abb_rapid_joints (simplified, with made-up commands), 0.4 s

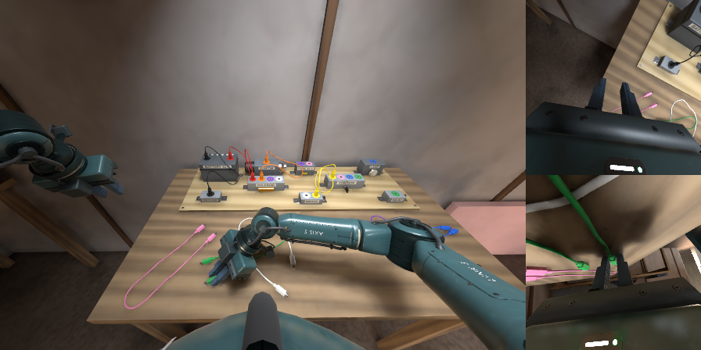R joints 57 17 -86 96 -90 53 -48, 315 125 16, -30 64 -71, -90 -43 0, 13. L joints 98 82 -88 122 -104 83 -126, 438 382 210, 41 11 -90, 26 -97 0, 26. Torso joints 393. Base. Head 0 38. Camera 115 0 513, 79 0 -62, 0 -100 0
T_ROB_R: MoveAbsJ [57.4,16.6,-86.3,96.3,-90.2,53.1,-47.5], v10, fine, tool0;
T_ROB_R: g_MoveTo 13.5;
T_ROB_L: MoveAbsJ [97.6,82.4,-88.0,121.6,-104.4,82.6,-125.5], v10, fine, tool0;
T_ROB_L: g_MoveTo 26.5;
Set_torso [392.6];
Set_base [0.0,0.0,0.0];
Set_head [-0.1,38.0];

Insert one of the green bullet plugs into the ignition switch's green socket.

T_ROB_R: MoveAbsJ [63.5,18.9,-84.5,101.3,-88.1,59.1,-43.9], v150, fine, tool0;
T_ROB_R: g_MoveTo 0.0;
Set_base [0.1,-0.3,0.0];
